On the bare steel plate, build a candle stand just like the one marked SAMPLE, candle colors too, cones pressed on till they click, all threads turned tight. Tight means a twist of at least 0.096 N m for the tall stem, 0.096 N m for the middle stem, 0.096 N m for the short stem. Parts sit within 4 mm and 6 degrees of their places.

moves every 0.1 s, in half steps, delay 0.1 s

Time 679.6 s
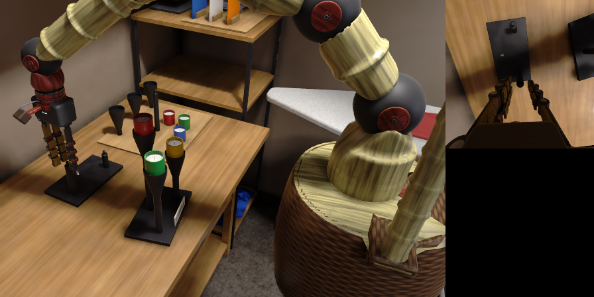C535 R406647443500600500588500452036e495524425

R537430572500448500500
R549444599500428500500
R558454618500416500500
R561462621500410500500
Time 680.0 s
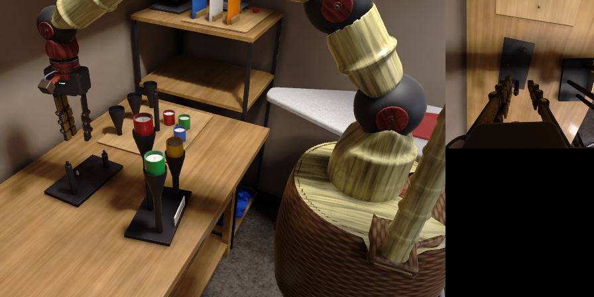C535 R414634458500600500599500489035e502515430

R562468623501408499500
R563472621501408499500
R562476623501408499500
R562478623500408500500
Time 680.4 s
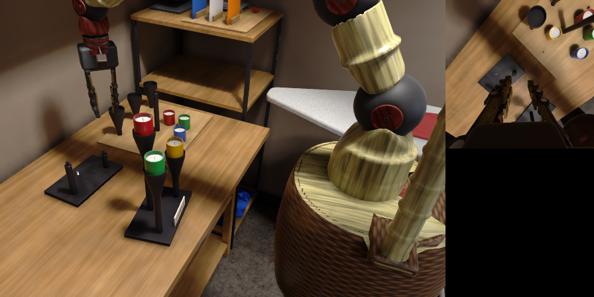C535 R428628485500600499582500557036e512510443

R562482623503408500500
R562484623503408500500
R561488621503408500500
R558494618501410499500
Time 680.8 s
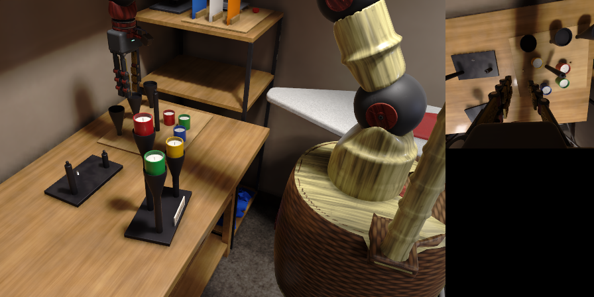C535 R439626506500600499540501592035e517509452

R553500604501420499500
R545506587501434499500
R532512561501452501500
R523516539501466501500
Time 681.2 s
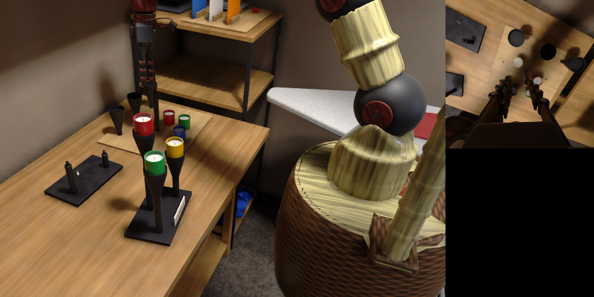C535 R449627527501600499489501599036e521513462

R512514519503480500500
R507510507
hold
hold
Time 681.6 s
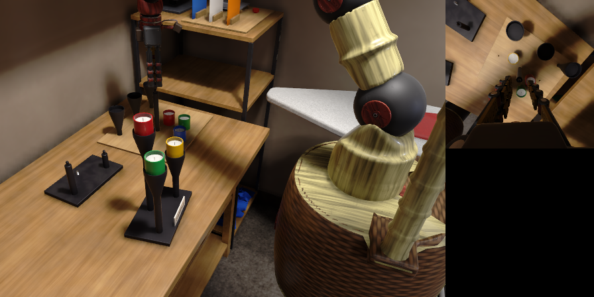C535 R451630531501600499477501597036e521515466

hold
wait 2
R502498496
R500498494
hold
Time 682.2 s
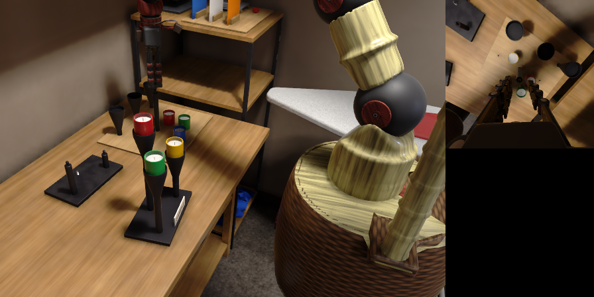C535 R451630531501600500477500597036e521515466

hold
hold
R503514497
R503532497
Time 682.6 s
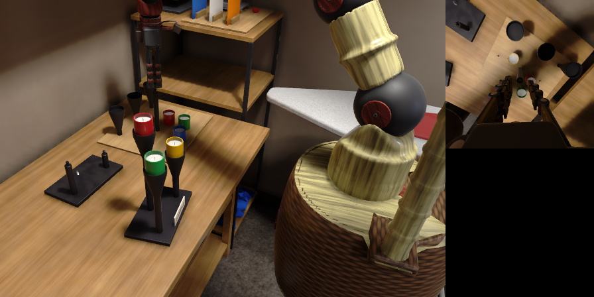C535 R451631530500600500477500597036e521516466

R504548496
R501548499
R503548497
R503548497
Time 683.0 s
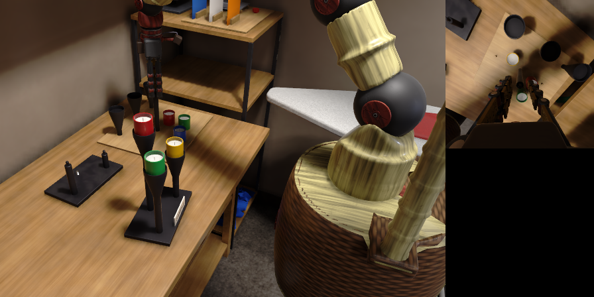C535 R451640530501600499477501597036e520519467

R502544496
R502540496501498501472
R502532496
R503522497500500500500
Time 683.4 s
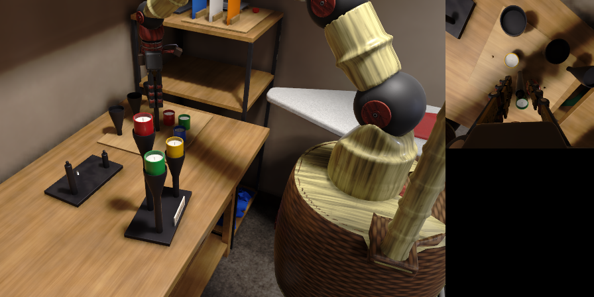C535 R451650530501600500477500597036e518524469

R501508499
hold
hold
hold
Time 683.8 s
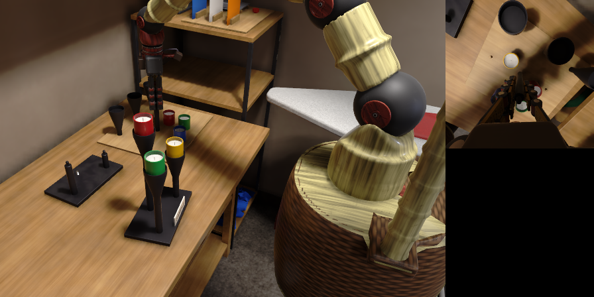C535 R451652530501600500477501597017e517526470

hold
hold
R501484499
R502468496
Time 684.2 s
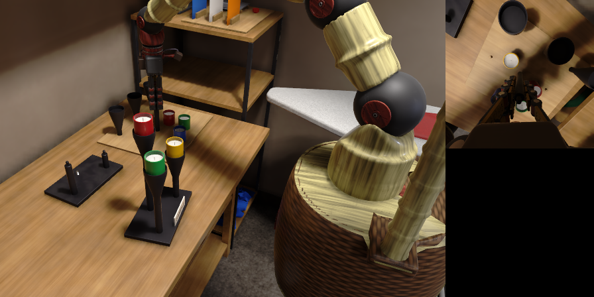C535 R451652530501600500477500597016e517526470

R499438493500496500500
R491416484500486500500
R473404459500462500500
R454410433500436500500
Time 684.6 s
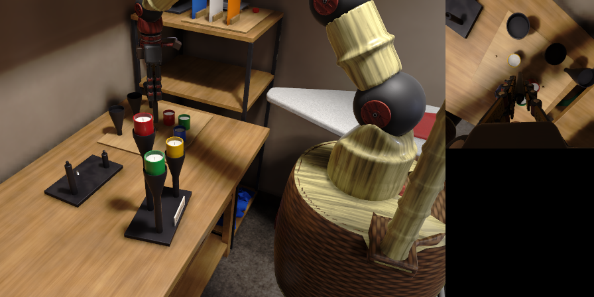C535 R450641528500600500471500596016e519521467

R438428410500414500500
R430448398500404500500
R429466394499398501500
R429474394499398501500
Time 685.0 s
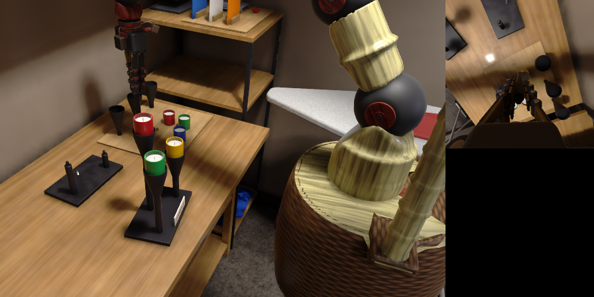C535 R435628509501600500417501556016e515513455

R430482395499396501500
R430490396499396501500
R429498394499396501500
R429506394499398501500
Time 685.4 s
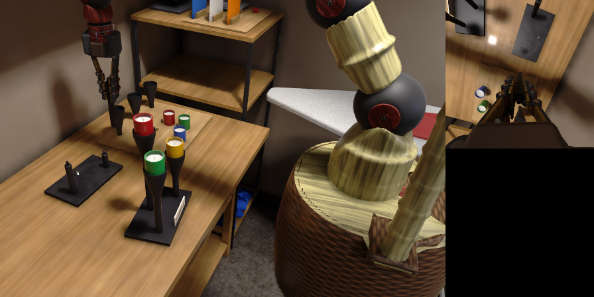C535 R422626491501600500400501496016e509514447

R429518394500398503500
R432528400500402503500
R442540414499416501500
R456546435499434501500
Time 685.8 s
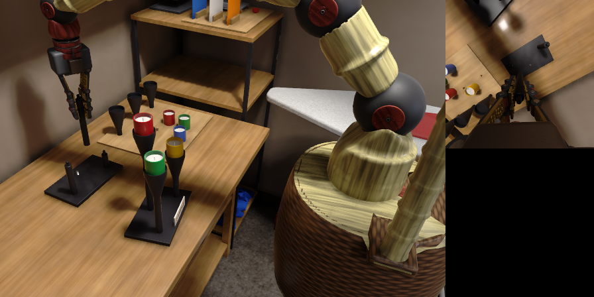C535 R408631470501600500426501433016e501519438

R475548461499458501500
R489540480500478503500
R500526494500492503500
R503512500
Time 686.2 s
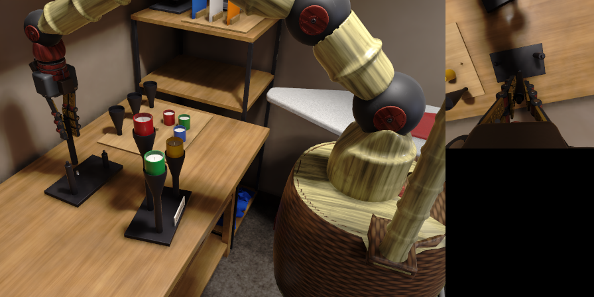C535 R402641463501600500446501416016e494527434

R503502503499500501500
Re483516505
hold
R503496500
